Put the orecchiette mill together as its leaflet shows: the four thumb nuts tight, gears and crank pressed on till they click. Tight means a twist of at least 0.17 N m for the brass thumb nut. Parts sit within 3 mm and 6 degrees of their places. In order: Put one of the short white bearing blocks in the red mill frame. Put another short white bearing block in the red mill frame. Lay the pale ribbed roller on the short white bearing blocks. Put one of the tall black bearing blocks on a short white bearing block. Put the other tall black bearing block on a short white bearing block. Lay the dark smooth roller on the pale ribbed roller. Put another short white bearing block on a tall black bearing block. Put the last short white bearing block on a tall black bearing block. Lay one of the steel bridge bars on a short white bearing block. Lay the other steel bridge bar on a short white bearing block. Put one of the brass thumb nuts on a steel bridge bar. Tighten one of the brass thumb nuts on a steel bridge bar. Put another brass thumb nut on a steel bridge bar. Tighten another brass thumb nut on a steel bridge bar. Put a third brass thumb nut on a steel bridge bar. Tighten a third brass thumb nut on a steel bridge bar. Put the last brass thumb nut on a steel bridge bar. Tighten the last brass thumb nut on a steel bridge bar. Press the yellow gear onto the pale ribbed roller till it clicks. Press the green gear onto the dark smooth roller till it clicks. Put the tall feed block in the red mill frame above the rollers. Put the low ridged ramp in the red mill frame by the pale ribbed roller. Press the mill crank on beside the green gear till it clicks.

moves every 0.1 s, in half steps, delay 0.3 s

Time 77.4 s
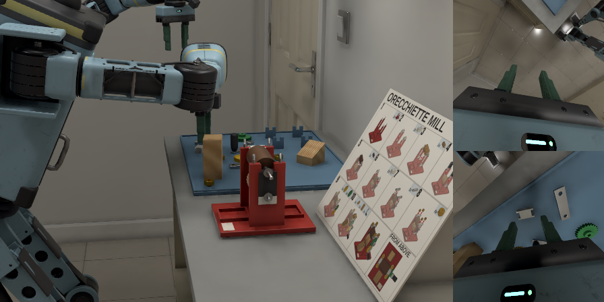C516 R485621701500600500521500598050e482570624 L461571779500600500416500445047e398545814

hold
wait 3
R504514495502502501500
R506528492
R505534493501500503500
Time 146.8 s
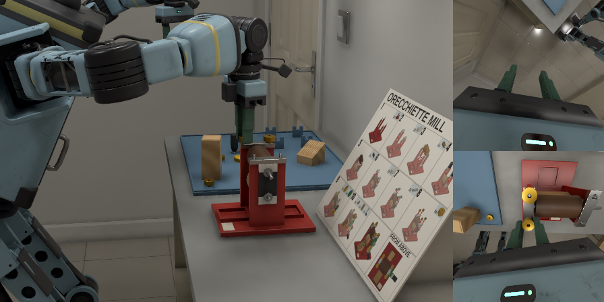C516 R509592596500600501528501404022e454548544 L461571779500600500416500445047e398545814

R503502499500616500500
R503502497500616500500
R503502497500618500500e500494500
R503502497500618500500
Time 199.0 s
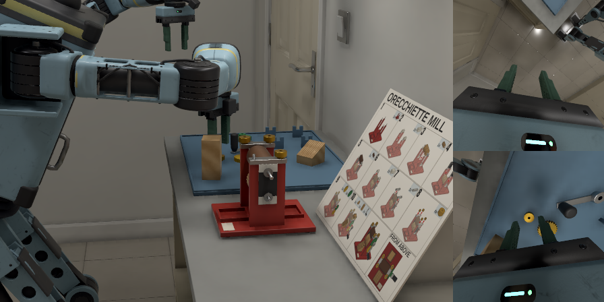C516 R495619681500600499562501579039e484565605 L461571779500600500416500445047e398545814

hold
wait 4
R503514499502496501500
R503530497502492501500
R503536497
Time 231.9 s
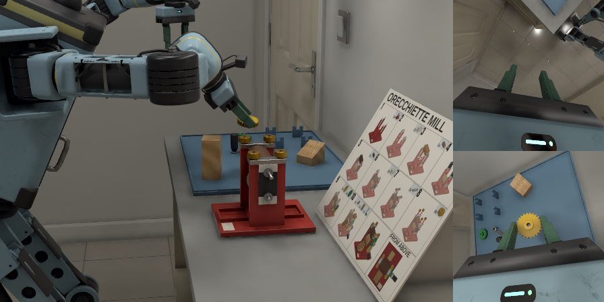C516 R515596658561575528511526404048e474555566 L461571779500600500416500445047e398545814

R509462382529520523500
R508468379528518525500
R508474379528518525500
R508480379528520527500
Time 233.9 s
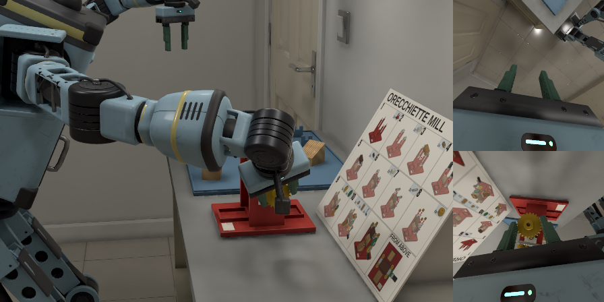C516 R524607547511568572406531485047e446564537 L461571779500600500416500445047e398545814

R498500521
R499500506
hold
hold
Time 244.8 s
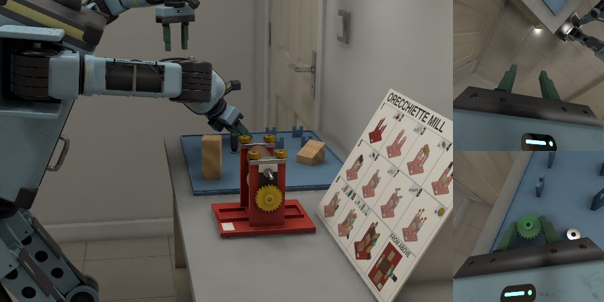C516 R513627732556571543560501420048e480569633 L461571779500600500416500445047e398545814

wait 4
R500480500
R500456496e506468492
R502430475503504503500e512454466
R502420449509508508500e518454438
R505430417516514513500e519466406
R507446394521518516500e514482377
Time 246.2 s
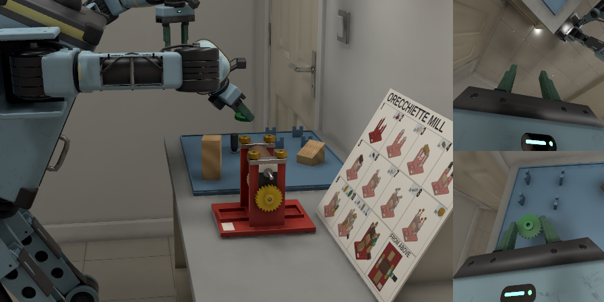C516 R514605708553570548548521415048e485558606 L461571779500600500416500445047e398545814

R506458381521520522500e460494376
R506458381523518523500e448494378
R508458381523518523500e440494387
R506460381521520522500e432496395
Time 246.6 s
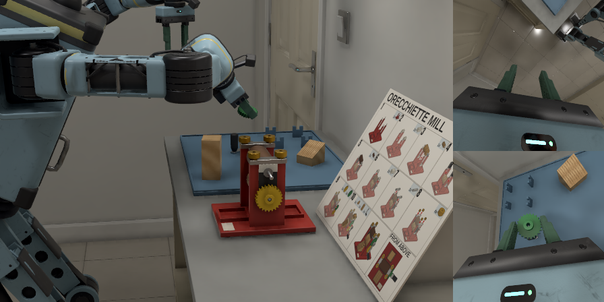C516 R516596686550570551533540414048e482557584 L461572779500600500416500445047e398545814

R507462379521520522500e425494402
R507468379520518524500
R507470377520518524500
R506476376518520523500
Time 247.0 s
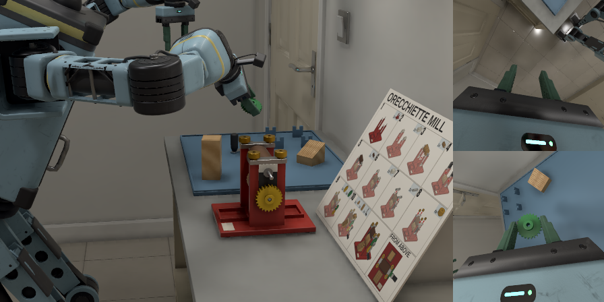C516 R517587659546569556512557419048e469556559 L461571779500600500416500445047e398545814

R506480374518520523500
R507484377519518526500
R506488374519518526500
R506492374518518525500
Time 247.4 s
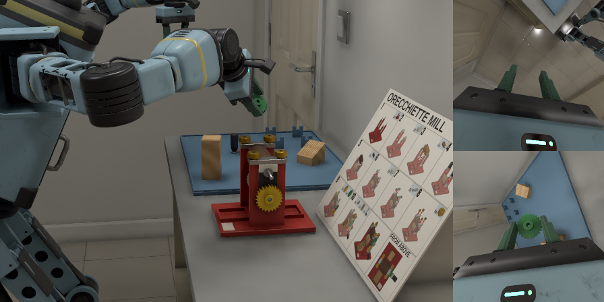C516 R519581632542568560490569428048e452557541 L461571779500600500416500445047e398545814

R506496374518518525500
R506496376518518525500
R506496376517518527500
R506496376515518526500
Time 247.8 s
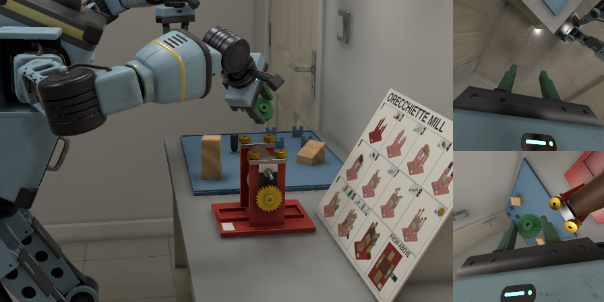C516 R521578604537567564467574442048e437558532 L461571779500600500416500445047e398545814

R506500376516518529500
R506504374517520531500
R507516377518522534500e521496507
R505534387517522536500
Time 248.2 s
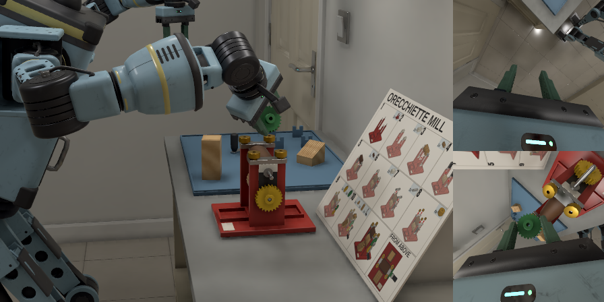C516 R522577577533565568446572457048e430558529 L461571779500600500416500445047e398545814

R503568418516520533500
R499600456513518532500
R499596491509514524500
R498572514508510517500
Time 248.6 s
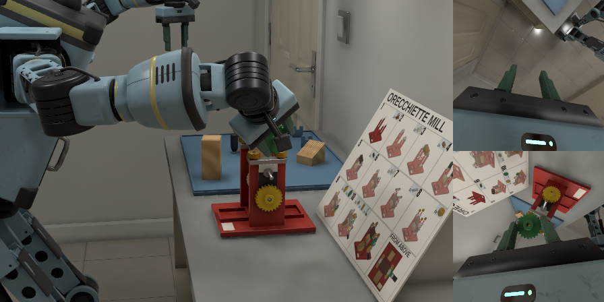C516 R524582551528563573423560477048e434558531 L461571779500600500416500445047e398545814

R496540524502506510500
R496512524
R497500516500500500500
hold
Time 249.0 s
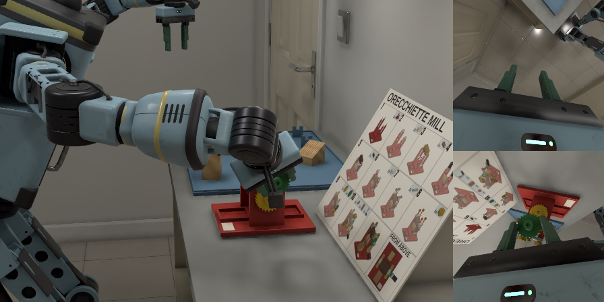C516 R524600550524562575413548489048e437563532 L461571779500600500416500445047e398545814

hold
hold
hold
R500500500499500502500
R498498504498500510500
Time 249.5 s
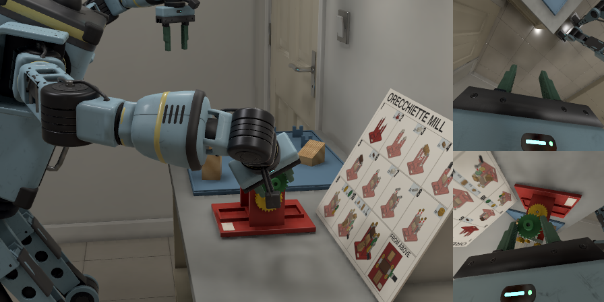C516 R523601553524562575413547489048e436563531 L461571779500600500416500445047e398545814

R499498508497500516500
R497498512499498513500
R498500510
R498500510
R498500510
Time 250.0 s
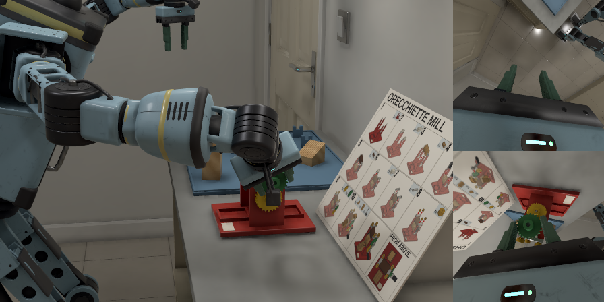C516 R523600554520564574410541489048e438563532 L461571779500600500416500445047e398545814

R498500510
R501500509
R500498511
R500498511
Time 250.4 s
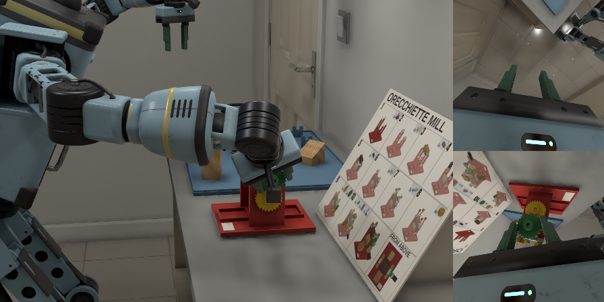C516 R523600556518565574409539488048e438563532 L461571779500600500416500445047e398545814

R499500508
R498500510
R498500510
R500500511
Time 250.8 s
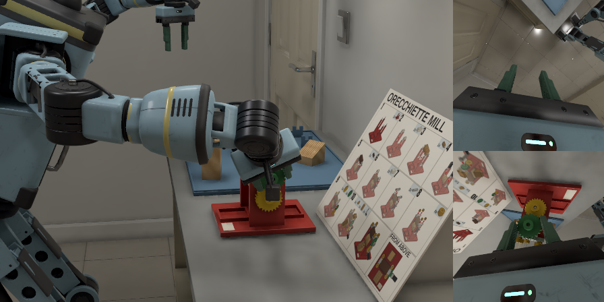C516 R522600558518565574409539488048e437563532 L461571779500600500416500445047e398545814

R500500511
R498500510
R498500510
R500500511
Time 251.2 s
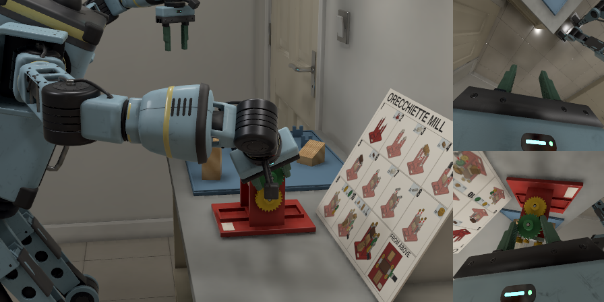C516 R522600560518565574409539488048e436563532 L461571779500600500416500445047e398545814

R500502511
R498502510
R499502508
R499502506
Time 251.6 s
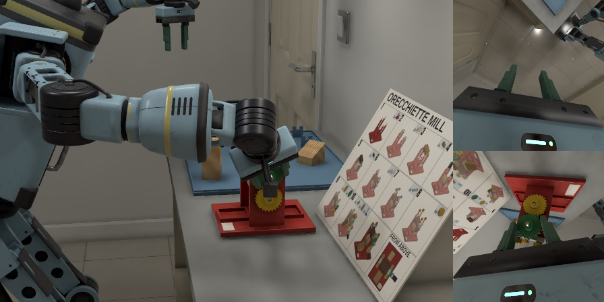C516 R522600563518565574409539488048e435563531 L461571779500600500416500445047e398545814

R501502509500500500500
R499502513
R498502514
R499502517
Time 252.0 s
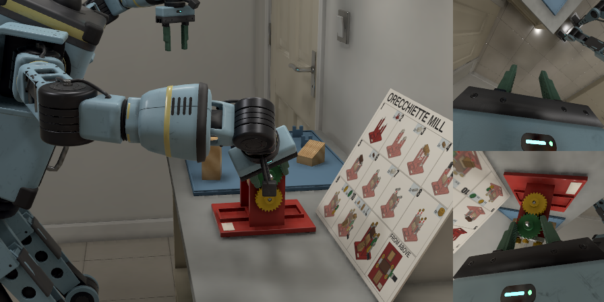C516 R522600564518565574409540488048e435562531 L461571779500600500416500445047e398545814

R498502521
R497502523
R498502525
R497502527
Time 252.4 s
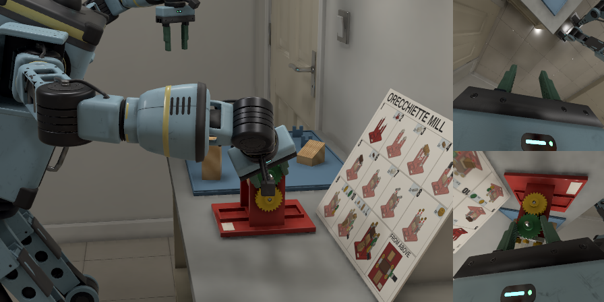C516 R521600564519565574409540489048e434562531 L461571779500600500416500445047e399545814

R498502530
R500500504502498501500
hold
hold
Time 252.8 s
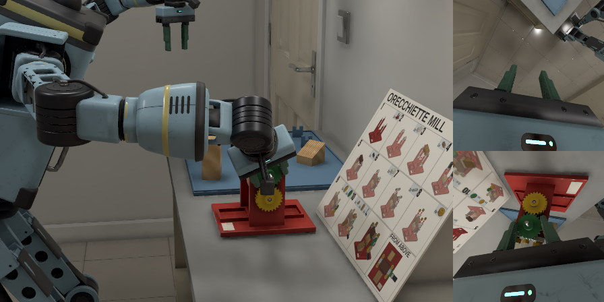C516 R521600564520565573409540489048e434562530 L461571779500600500416500445047e399545814

hold
hold
hold
R499500502500500500500
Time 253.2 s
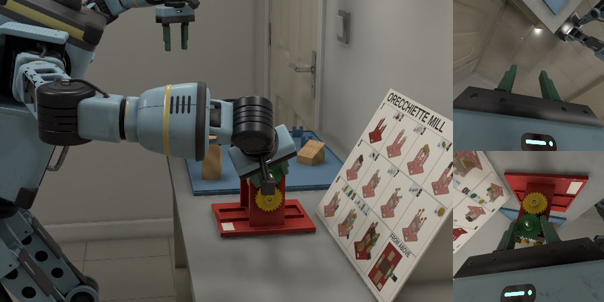C516 R522600564520565573409540489048e434562531 L461571780500600500416500445047e398545814

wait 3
R500500500500500500517
hold
hold
R500500500
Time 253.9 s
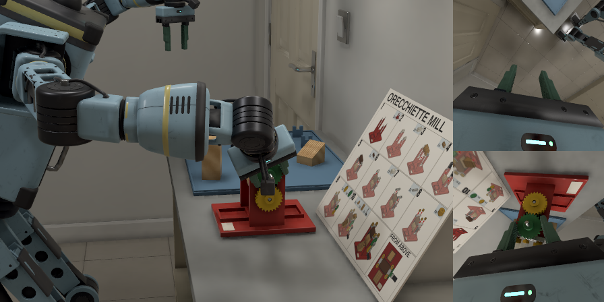C516 R522600564520565573409540489048e434562531 L461571779500600500416500445047e398545814

R502500496
R502502479502498501500
R502494464500494500500
R500456470490490493500
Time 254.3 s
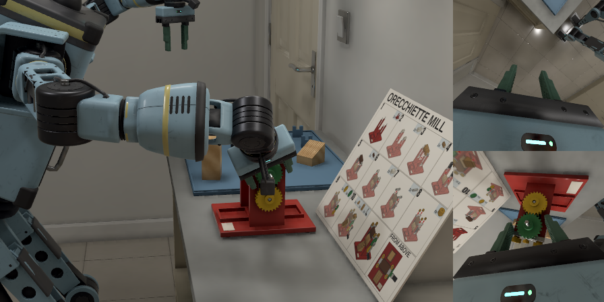C516 R522600564520565573409540489065e434562531 L461571779500600500416500445047e398545814

R492422494478482486500
R468420539470476483500
R447438573468472484500
R435454590468468484500
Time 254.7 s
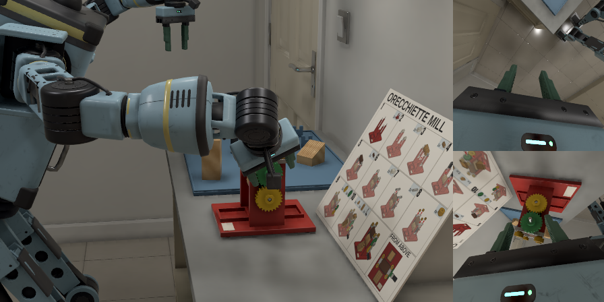C516 R522594559518568571411543482065e436562532 L461571779500600500416500445047e398545814

R431464594468466484500
R433472600469466487500
R435478605471466487500
R443488613472464490500
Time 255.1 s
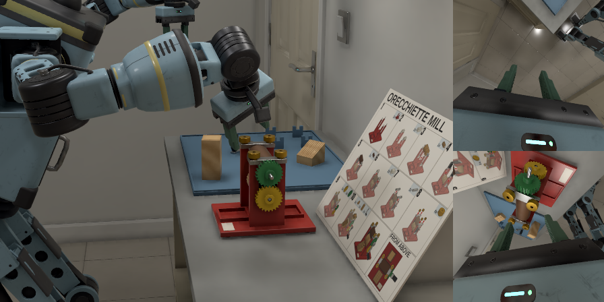C516 R509582574513582556425545452065e430558529 L461571779500600500416500445047e398545814

R453500615471462492500e563484525
R466512618470462494500e587480542
R475522618471462496500e600480556
R488534619472462499500e612488574
